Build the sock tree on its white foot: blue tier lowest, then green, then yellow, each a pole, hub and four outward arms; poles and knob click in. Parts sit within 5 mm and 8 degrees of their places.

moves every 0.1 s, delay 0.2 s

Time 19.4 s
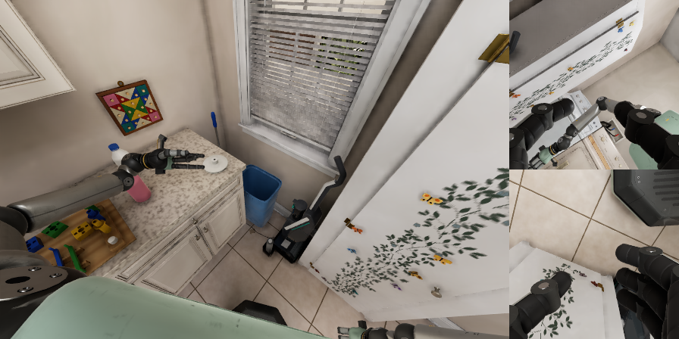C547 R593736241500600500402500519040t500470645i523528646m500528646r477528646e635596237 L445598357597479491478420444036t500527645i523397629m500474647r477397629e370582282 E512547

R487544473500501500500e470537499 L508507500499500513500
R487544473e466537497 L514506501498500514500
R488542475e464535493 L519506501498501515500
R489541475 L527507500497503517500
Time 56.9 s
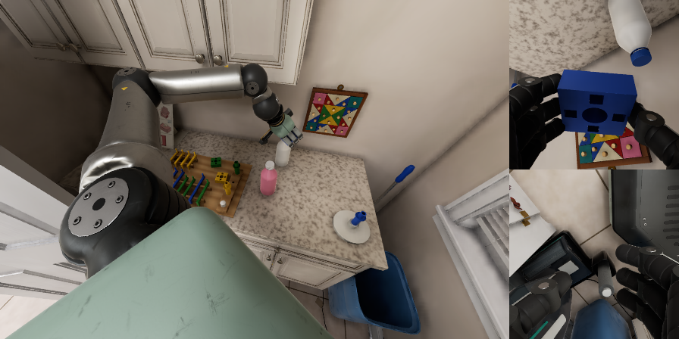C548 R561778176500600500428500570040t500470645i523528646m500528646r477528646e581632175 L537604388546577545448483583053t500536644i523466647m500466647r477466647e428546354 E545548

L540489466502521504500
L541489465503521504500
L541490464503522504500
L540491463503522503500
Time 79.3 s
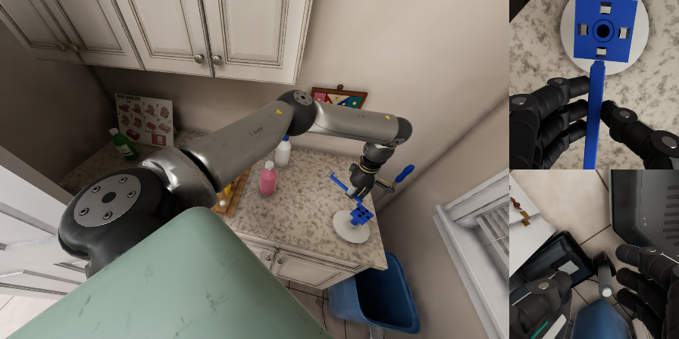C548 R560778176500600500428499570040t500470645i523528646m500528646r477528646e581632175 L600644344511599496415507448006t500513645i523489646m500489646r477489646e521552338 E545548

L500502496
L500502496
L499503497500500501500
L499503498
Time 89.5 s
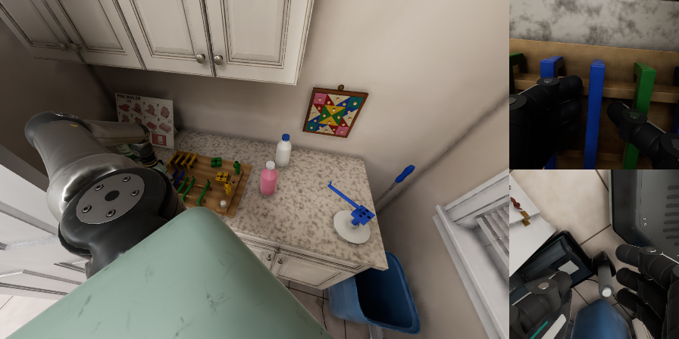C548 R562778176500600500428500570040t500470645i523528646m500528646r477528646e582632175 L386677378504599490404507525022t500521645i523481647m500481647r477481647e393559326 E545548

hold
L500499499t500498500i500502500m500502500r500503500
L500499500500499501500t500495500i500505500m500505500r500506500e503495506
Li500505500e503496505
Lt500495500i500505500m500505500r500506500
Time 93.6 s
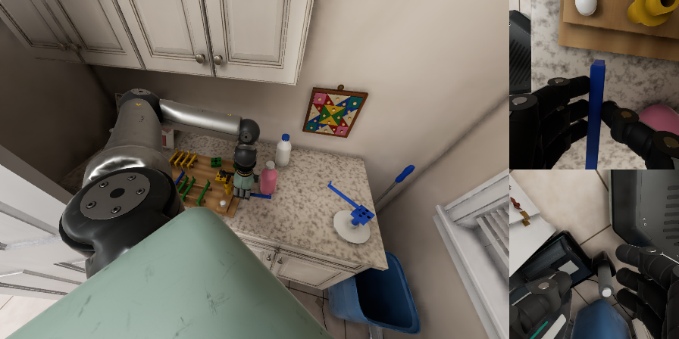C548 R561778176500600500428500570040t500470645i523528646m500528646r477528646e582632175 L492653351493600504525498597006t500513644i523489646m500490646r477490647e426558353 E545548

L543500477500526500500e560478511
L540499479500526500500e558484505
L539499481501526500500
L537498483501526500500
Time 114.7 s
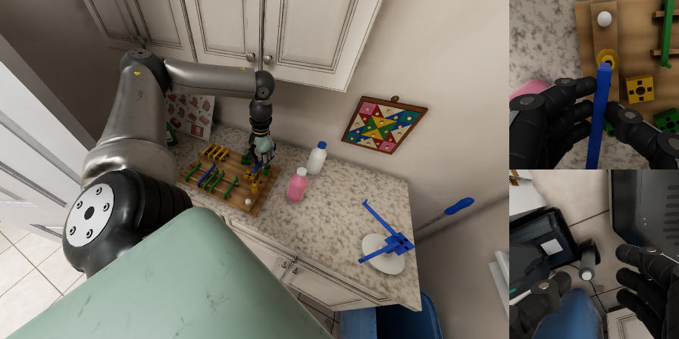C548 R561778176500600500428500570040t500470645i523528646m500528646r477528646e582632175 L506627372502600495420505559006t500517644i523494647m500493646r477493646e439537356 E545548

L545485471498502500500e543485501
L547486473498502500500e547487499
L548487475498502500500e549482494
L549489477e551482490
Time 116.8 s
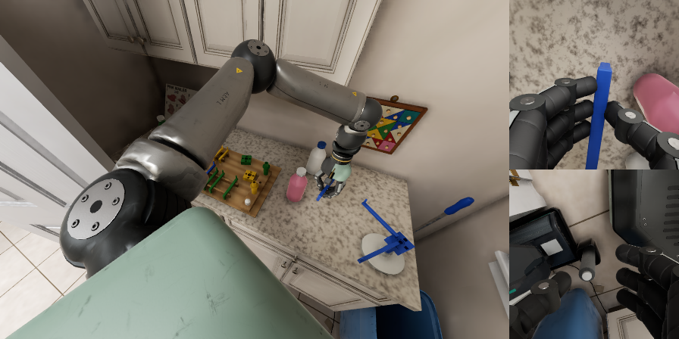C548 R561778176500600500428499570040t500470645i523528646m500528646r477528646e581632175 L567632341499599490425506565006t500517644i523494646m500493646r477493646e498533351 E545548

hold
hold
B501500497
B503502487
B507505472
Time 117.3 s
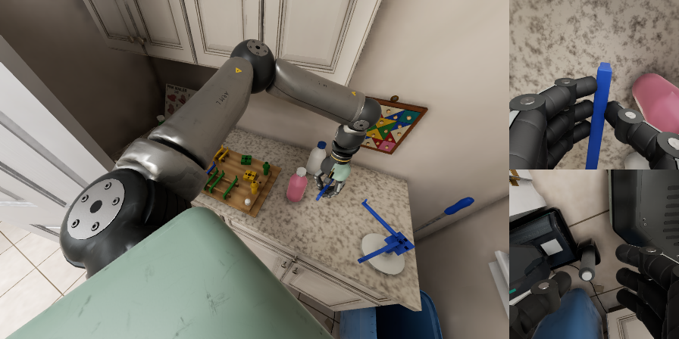C548 R561778176500600500428499570040t500470645i523528646m500528646r477528646e581632175 L567632342499599490425506565006t500517644i523494646m500493646r477493646e498533351 E545548

B510507458
B514508446
B516509437
B518510431
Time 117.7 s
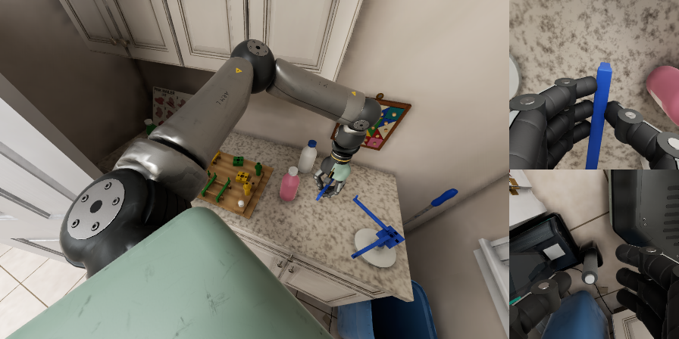C548 R561778176500600500428499570040t500470645i523528646m500528646r477528646e581632176 L567632342499599490425506565006t500517644i523494646m500493646r477493646e498533351 E545548

B518511427
B518510429
B517510431
B516509438
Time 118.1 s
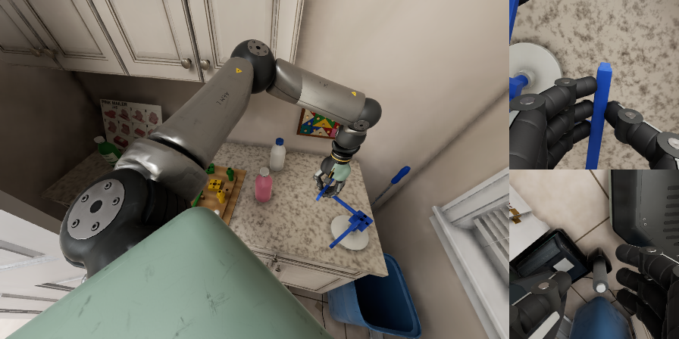C548 R561778176500600500428499570040t500470645i523528646m500528646r477528646e581632175 L567632342499599489425506565006t500517644i523494646m500493646r477493646e498533350 E545548

B513508447
B510506460
B506504474
B503502487
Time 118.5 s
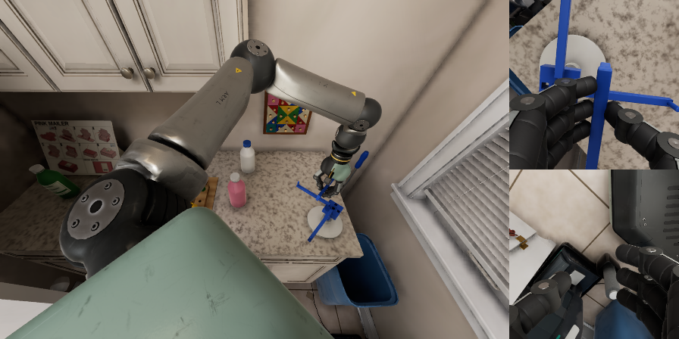C548 R560778176500600500428499570040t500470645i523528646m500528646r477528646e580632174 L567632341499599489425506565006t500517644i523494646m500493646r477493646e500533351 E545548

hold
hold
hold
hold
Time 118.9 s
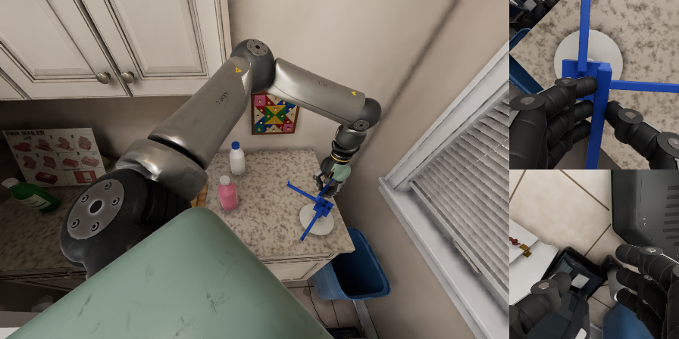C548 R560778176500600500428499570040t500470645i523528646m500528646r477528646e581632175 L567632341499599490425506565006t500517644i523494646m500493646r477493646e497533351 E545548

L501496501
L502492502
L507495504
L513503507
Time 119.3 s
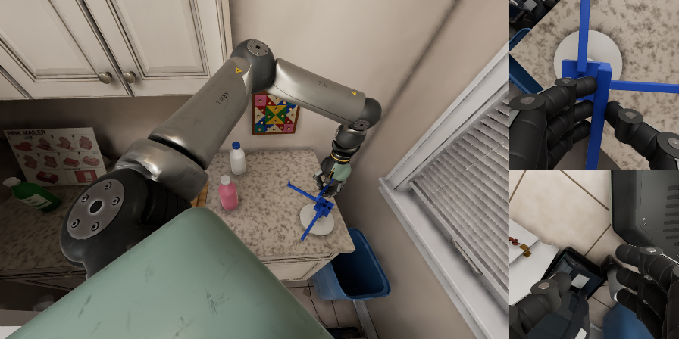C548 R561778176500600500428499570040t500470645i523528646m500528646r477528646e581632175 L567632342499599489425506565006t500517644i523494646m500493646r477493646e498532351 E545548

L520513511
L526521515
L526524515m500516492r500514493
L523523514
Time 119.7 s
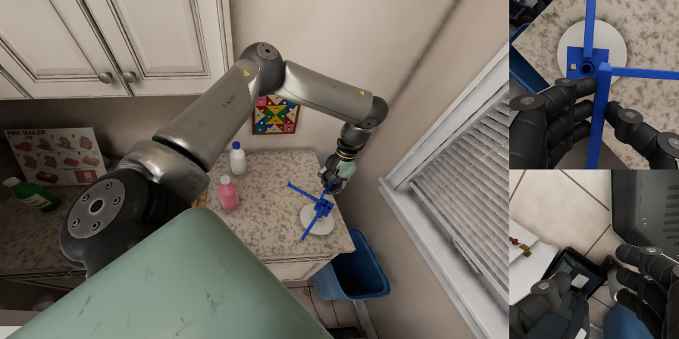C548 R561778176500600500428500570040t500470645i523528646m500528646r477528646e581632175 L573633345499599489425506565006t500517644i523494646m500493646r477493646e504534348 E545548

L516516510
L509509506
L503503502
hold
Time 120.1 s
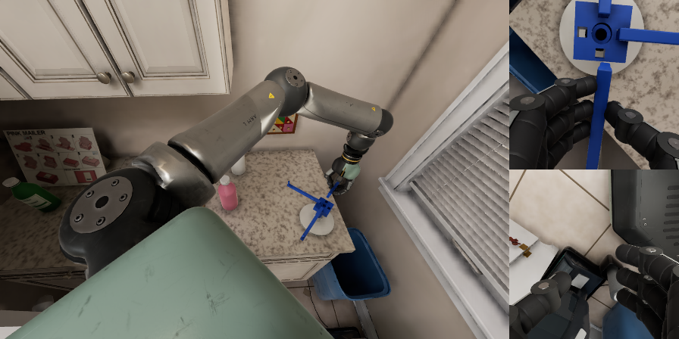C548 R560778176499600500428499570040t500470645i523528646m500528646r477528646e580632175 L583642351499599489425506565006t500517644i523494646m500493646r477493646e515543341 E545548

L498499500
hold
hold
L497500499500499499500
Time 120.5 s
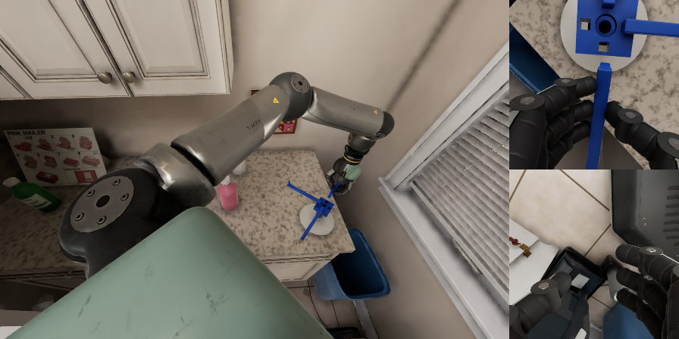C548 R560778176500600500428499570040t500470645i523528646m500528646r477528646e581632175 L585643352499599489425506565006t500517644i523494646m500493646r477493646e517544341 E545548

L496501497
L495501496500499499500
L495501495500499499500
L495501496500499499500
L495501496500499499500
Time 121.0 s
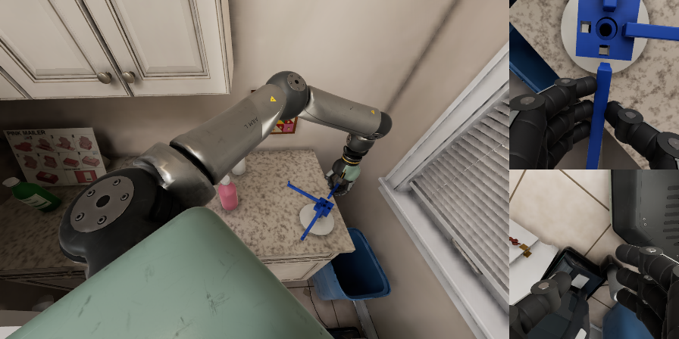C548 R560778176500600500428499570040t500470645i523528646m500528646r477528646e581632175 L584644351500599489424507564006t500517644i523494646m500493646r477493646e515544342 E545548

L495501496500499499500
L495502496499499499500
L496503496
L496503497500500499500
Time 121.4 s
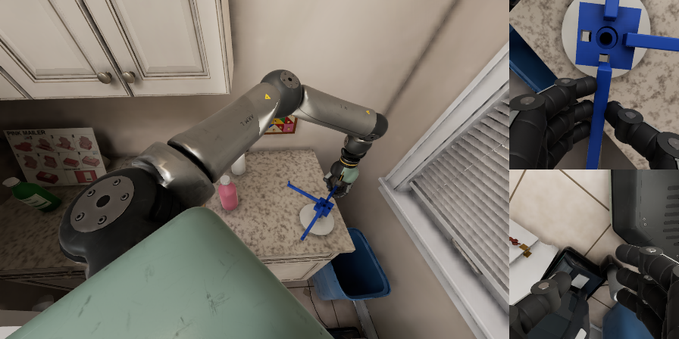C548 R560778176500600500428499570040t500470645i523528646m500528646r477528646e581632175 L582645349501599489423508563006t500517644i523494646m500493646r477493646e512544344 E545548

L497503499
L498504499
L498505499
L498505500
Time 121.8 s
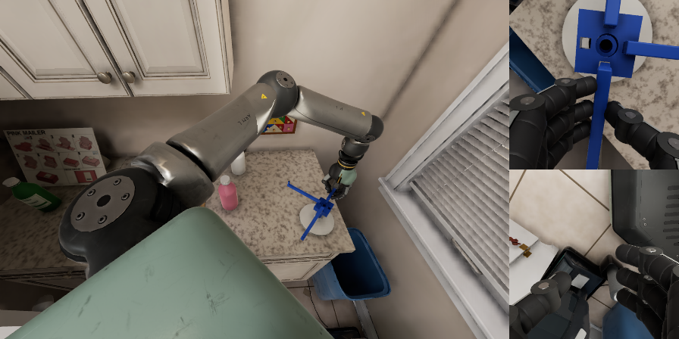C548 R561778176500600500428499570040t500470645i523528646m500528646r477528646e581632175 L582646348503599489423509563006t500517644i523494646m500493646r477493646e511545346 E545548

L498505500
L499505500
L499505500
L499505500
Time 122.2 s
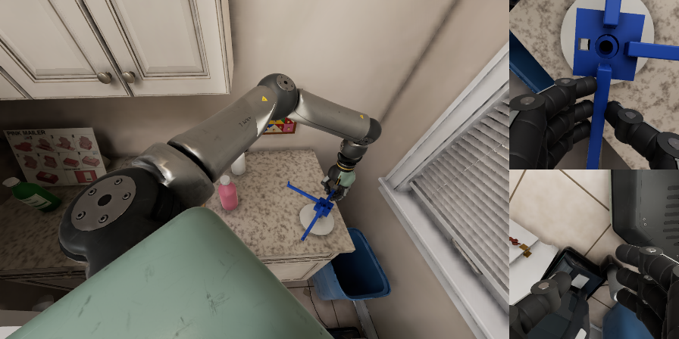C548 R560778176500600500428499570040t500470645i523528646m500528646r477528646e581632175 L581649348503599489423509563006t500517644i523494646m500493646r477493646e511547346 E545548

L499504500
L499504500
L499504499
L498504499t500478490e503500498
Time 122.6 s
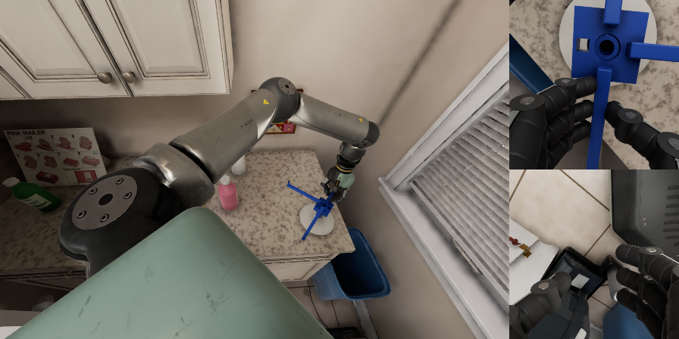C548 R560778176500600500428499570040t500470645i523528646m500528646r477528646e581632175 L582651348503599489423509563006t500517644i523494646m500493646r477493646e512548345 E545548

hold
L498499499
hold
hold
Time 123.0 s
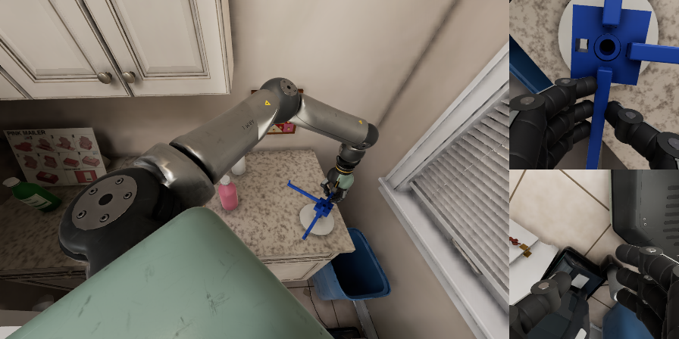C548 R561778176500600500428499570040t500470645i523528646m500528646r477528646e581632175 L582652348503599489423509563006t500517644i523494646m500494646r477493646e513548345 E545548

hold
hold
hold
L500499498500505500500t500480491i500512494m500514493r500512494
L502498496500510500500t500484494i500510496m500512495r500510496
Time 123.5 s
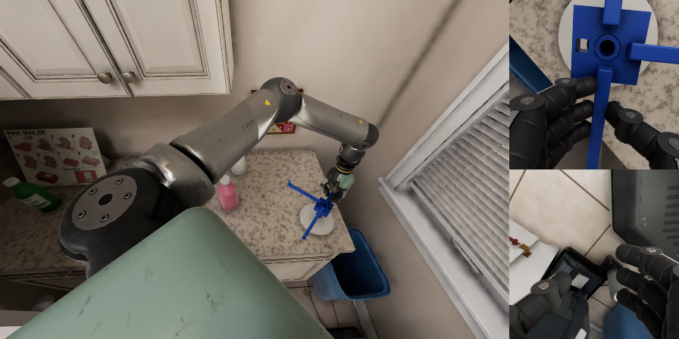C548 R560778176500600500428499570040t500470645i523528646m500528646r477528646e581632175 L582652348503599489423509563006t500517644i523494646m500494646r477493646e512548345 E545548

L503498494501514499500t500487495i500508496m500511495r500508496
L504498493501518499500t500489496i500507497m500510496r500507497
L504499491500521500500t500490497i500506497m500509496r500506497
L504499490500522500500t500491497i500505498m500508497
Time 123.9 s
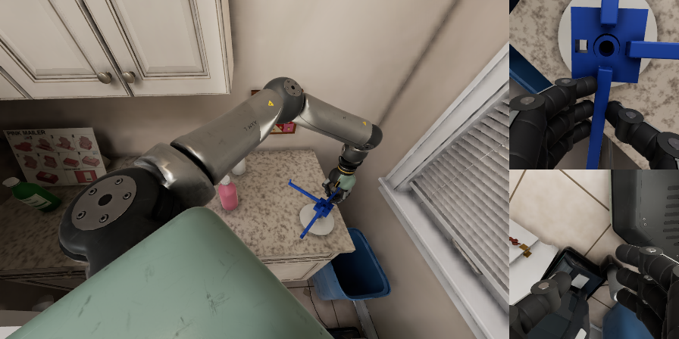C548 R560778176500600500428499570040t500470645i523528646m500528646r477528646e581632175 L583652347501599489432509572007t500518645i523494646m500494646r477493646e514547343 E545548

L504499489500522500500r500505498
L503499489500522500500t500491497i500504498m500507497e511503490
L501499490500521500500t500492497e509506491
L500500491500519500500t500492498
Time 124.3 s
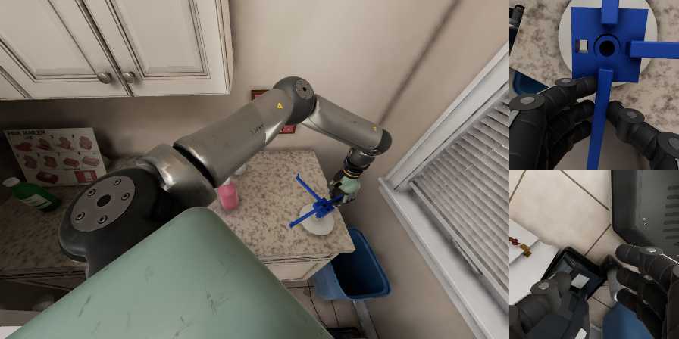C548 R560778176500600500428499570040t500470645i523528646m500528646r477528646e581632175 L585652343497599489459509591007t500519645i523494646m500494646r477493646e520546339 E545548

L499499492500516500500r500504498
L499499493500512500500i500504499
L499499496500507500500i500503499m500506497
hold
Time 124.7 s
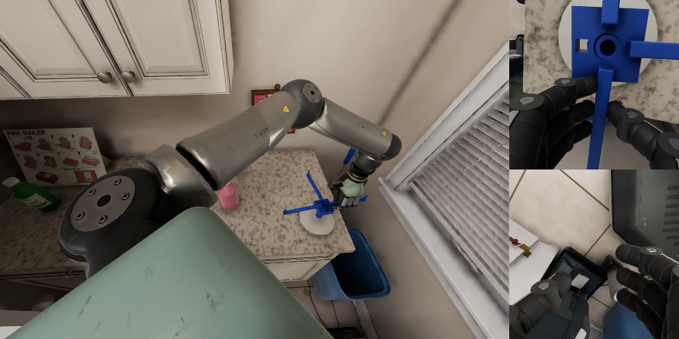C548 R560778176500600500428499570040t500470645i523528646m500528646r477528646e581632175 L586652339494599490484509598008t500519645i523494646m500494646r477493646e522546336 E545548

hold
hold
Lt500496498i500502499m500503498r500502499
Lt500501500i500501500m500501500r500500501
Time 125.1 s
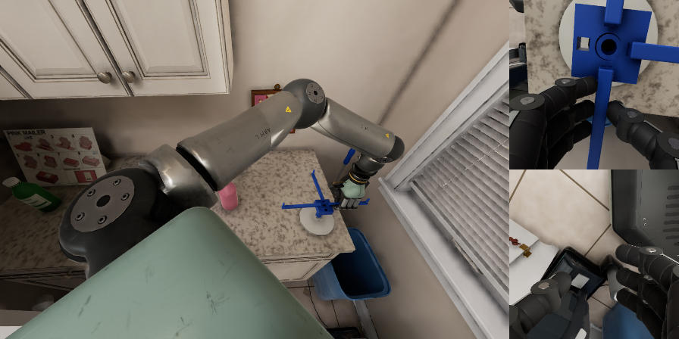C548 R560778176500600500428499570040t500470645i523528646m500528646r477528646e581632175 L586652338493599491493509599008t500519645i523494646m500494646r477493646e523545335 E545548

Li500499500m500499500r500499500
hold
Lt500501500i500498500m500499500r500499499
Li500498500m500499500r500498500
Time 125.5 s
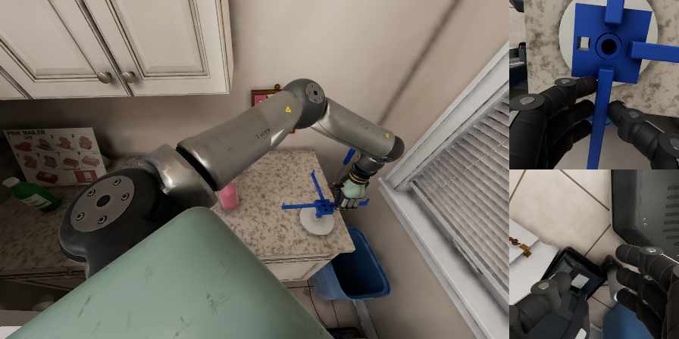C548 R560778176500600500428499570040t500470645i523528646m500528646r477528646e581632175 L586652338493599491492509599010t500521645i523493647m500493646r477492647e523545335 E545548

Lt500505500i500495500m500495500r500495500
Li500491500m500490500r500490500
Lt500503499i500490500m500490500
Lt500500499
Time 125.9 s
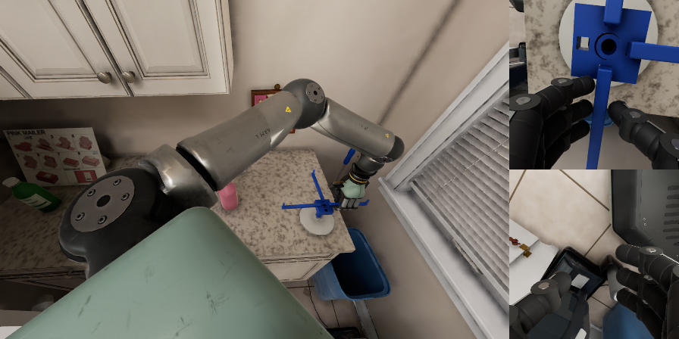C548 R560778176500600500428499570040t500470645i523528646m500528646r477528646e581632175 L586652338493599491492509599015t500523646i523490646m500490646r477489646e523545335 E545548

Lt500498499
Lt500497500
Lt500497500
hold
hold
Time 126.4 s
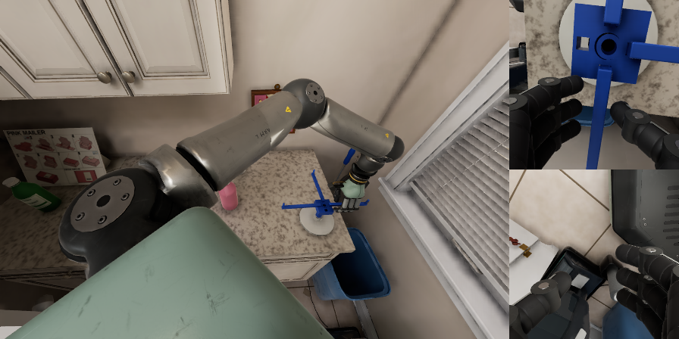C548 R560778176500600500428499570040t500470645i523528646m500528646r477528646e581632175 L586652338493599491492509599024t500523645i523481647m500481646r477481646e523545335 E545548

Lt500499500
hold
L498496500
L498490500
L496484499
L492483496
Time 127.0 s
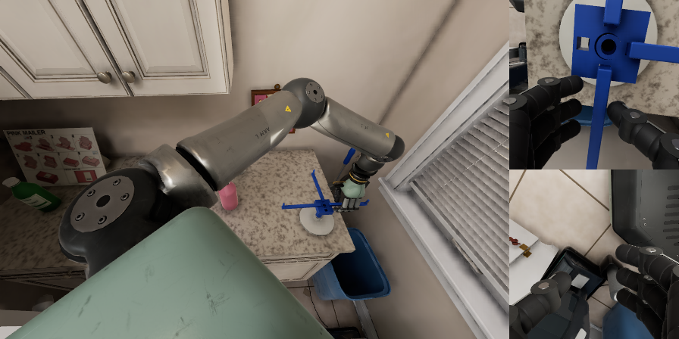C548 R560778176500600500428499570040t500470645i523528646m500528646r477528646e581632175 L586651338493599491492509599022t500521645i523481647m500481646r477481646e523545335 E545548

L483485492
L471489486
L461494481
L456498478e469491521
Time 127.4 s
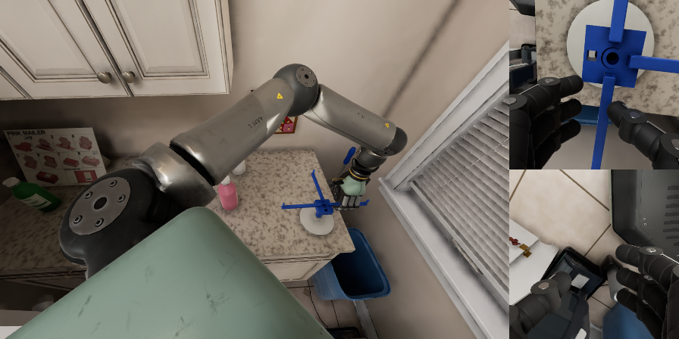C548 R560778176500600500428499570040t500470645i523528646m500528646r477528646e581632175 L581645336494599491492508599022t500521645i523481647m500481646r477481646e519540338 E545548

L457500478499500500500e471493518
L459501479e473496516
L466501483e480498511
L478500489
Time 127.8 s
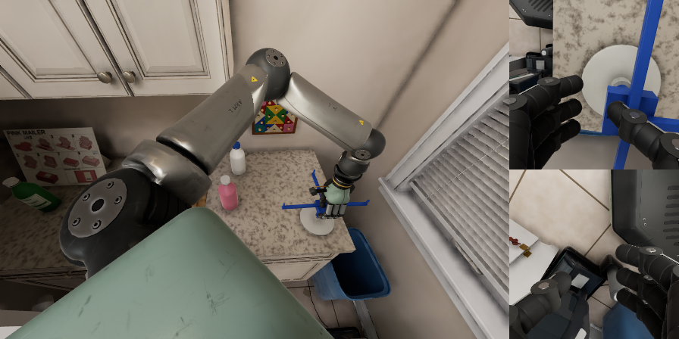C548 R561778176500600500428500570040t500470645i523528646m500528646r477528646e581632175 L563644326494599491492509599022t500521645i523481647m500481646r477481646e506536347 E545548

L487500494
hold
L498499499
L499499499
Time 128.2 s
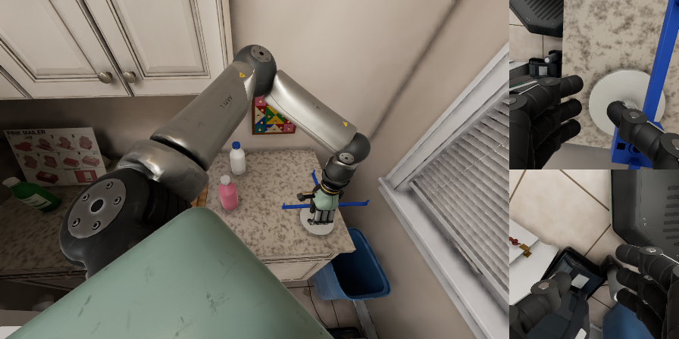C548 R561778176500600500428499570040t500470645i523528646m500528646r477528646e581632175 L555644322494599491492509599022t500521645i523481647m500481646r477481646e499535351 E545548

hold
B497497503
B489489513
B478478527
B468468539
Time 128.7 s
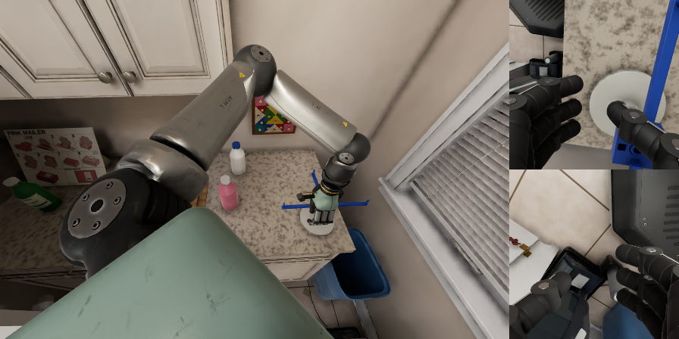C548 R561778176500600500428500570040t500470645i523528646m500528646r477528646e581632175 L555644322494599490492509599022t500521645i523481647m500481646r477481646e499535350 E545548

B463463544
B463463544
B466466541
B474474532
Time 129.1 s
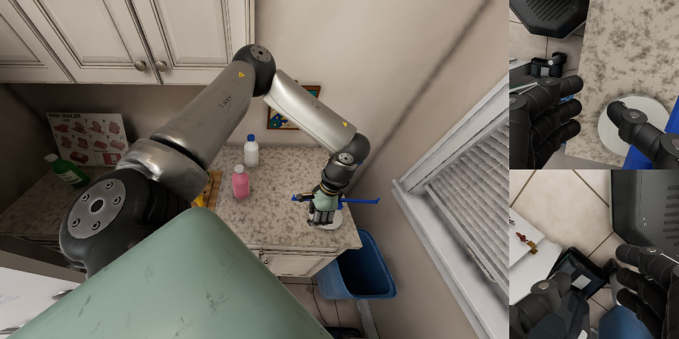C548 R560778175500600500428500570040t500470645i523528646m500528646r477528646e581632174 L555644321494599490492509599022t500521645i523481647m500481646r477481646e499535350 E545548

B485485519
hold
hold
hold
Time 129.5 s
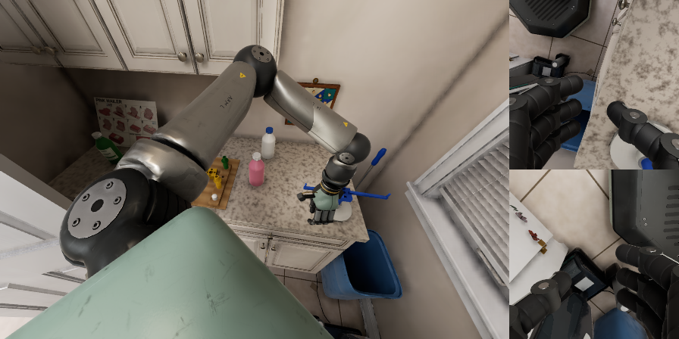C548 R561779178500600501428499570040t500470645i523528646m500528646r477528646e581632178 L555644323494599491492508599022t500521645i523481647m500481646r477481646e499535354 E545548

hold
hold
hold
hold
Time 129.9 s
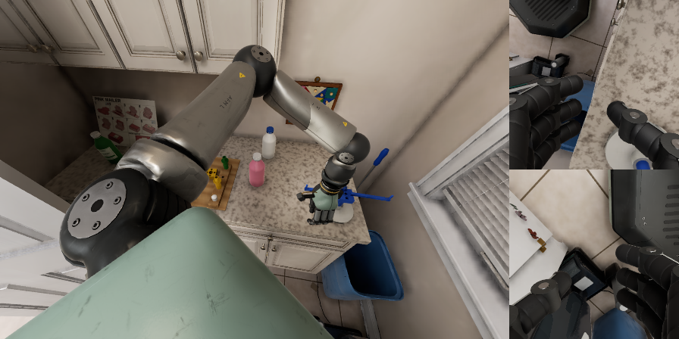C548 R561778175500600500428500570040t500470645i523528646m500528646r477528646e581632174 L555645322493599490492509599022t500521645i523481647m500481646r477481646e499535349 E545548

hold
hold
hold
L496493500
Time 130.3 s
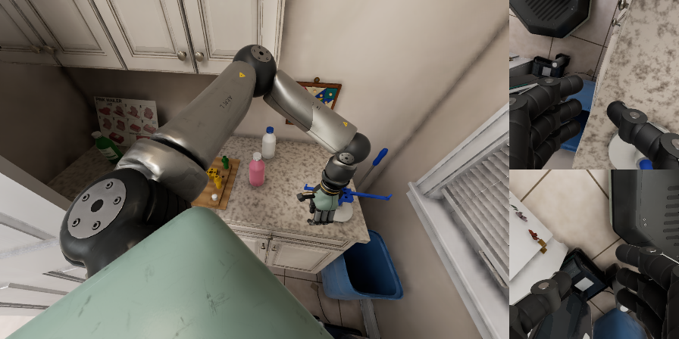C548 R561778176500600500428499570040t500470645i523528646m500528646r477528646e581632176 L555644322494599491492509599022t500521645i523481647m500481646r477481646e499535351 E545548

L493487501500498500500
L483485506500495500500
L470488511500492499500
L459494517502489497500
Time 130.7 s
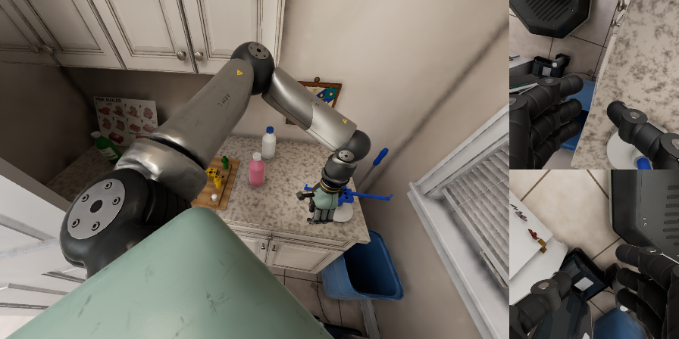C548 R561778176500600500428499570040t500470645i523528646m500528646r477528646e581632175 L554642322494599490491509599022t500521645i523481647m500481646r477481646e497533351 E545548

L451500520503487496500e445500515
L449504520504487495500e441503512
L448506519506487494500
L449507517506487494500e434520505
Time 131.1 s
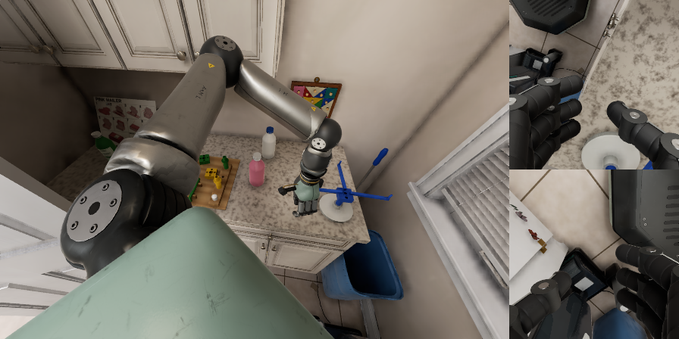C548 R561778176500600500428499570040t500470645i523528646m500528646r477528646e581632175 L538639329499600492476507597022t500521645i523481647m500481646r477481646e478532357 E545548

L449508517506486495500e433524500
L449510517504486498500e436526495
L450511517502487500500e443527489
L450512517501487502500e445523485
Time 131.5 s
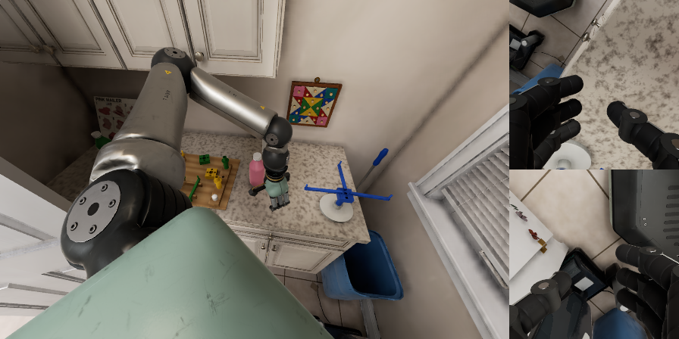C548 R561778176500600500428500570040t500470645i523528646m500528646r477528646e581632175 L517642337508600501457502590022t500521645i523481647m500481646r477481646e448539359 E545548

L450512516501487502500e450518481
L451512515501488502500
L452513515501488502500
L450514515501488502500
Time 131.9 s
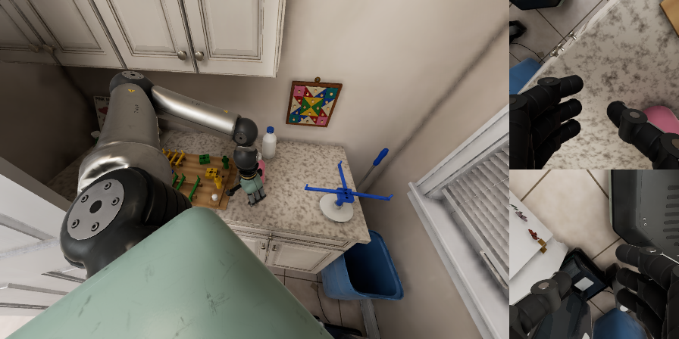C548 R561778176500600500428500570040t500470645i523528646m500528646r477528646e582632175 L495648345507600505440500580022t500521645i523481647m500481646r477481646e423549352 E545548

L450514515501488502500
L452514515500489502500
R500500499 L451513516500489502500
L451512515501489502500e472505470
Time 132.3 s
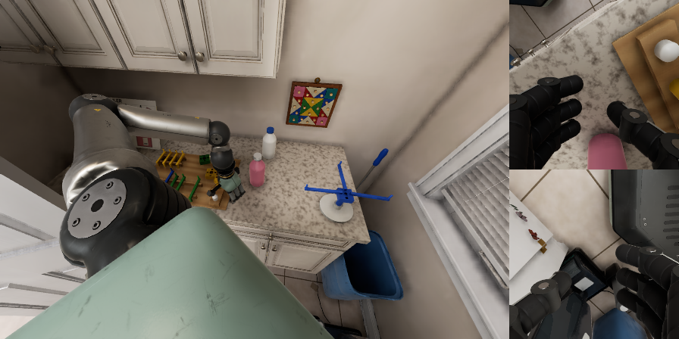C548 R561778176500600500428500570040t500470645i523528646m500528646r477528646e581632176 L474654352503600507427498568022t500521645i523481647m500481646r477481646e404557339 E545548

L451511514501489502500e477499473
L449510514500490502500
L451508515500490501500
L451507514499490501500
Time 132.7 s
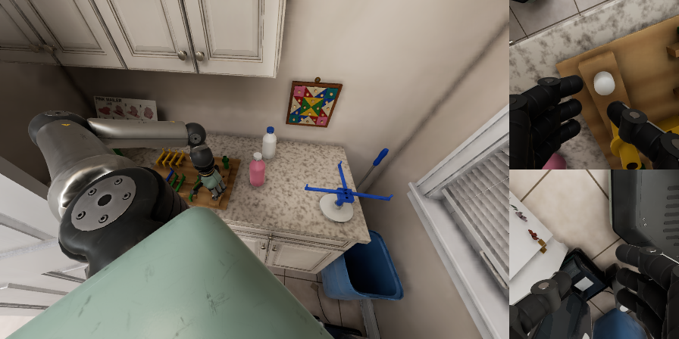C548 R561778176500600500428500570040t500470645i523528646m500528646r477528646e582632175 L453660359500600507417496555022t500521645i523481647m500481646r477481646e392559326 E545548

L451506514497491500500
L449504513496491499500e493501487
L448502513495491499500e494501489
L449501512494491498500e498502496
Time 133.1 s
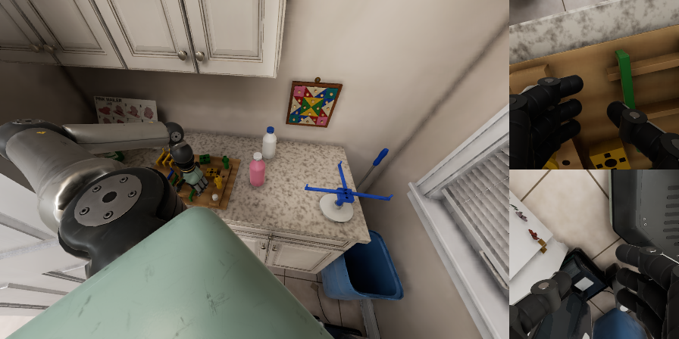C548 R561778176500600500428500570040t500470645i523528646m500528646r477528646e582632176 L431663366498600504410497542022t500521645i523481647m500481646r477481646e387558317 E545548

L449500511494491498500
L449498510495491498500
L448497509496491498500
L453497508497492499500
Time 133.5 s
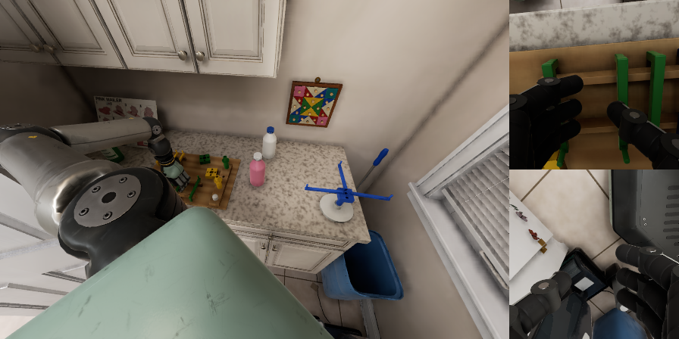C548 R562778176500600500428500570040t500470645i523528646m500528646r477528646e582632175 L409664372502600495405503530022t500521645i523481647m500481646r477481646e385558314 E545548

L457498508498493500500
L470500505499495500500
L482501503500497500500
L492501500
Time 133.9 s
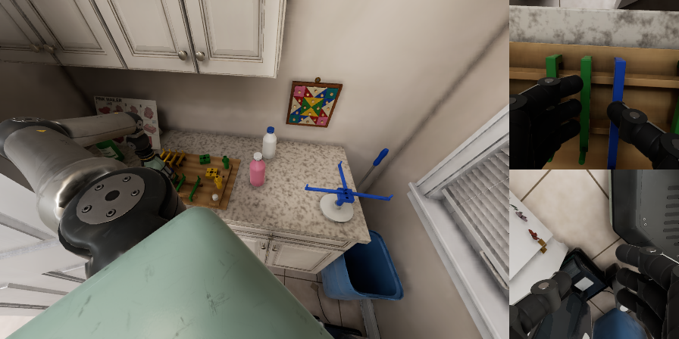C548 R562778176500600500428500570040t500470645i523528646m500528646r477528646e582632175 L388664376506599490402507518022t500521645i523481647m500481646r477481646e388557318 E545548

hold
hold
hold
hold
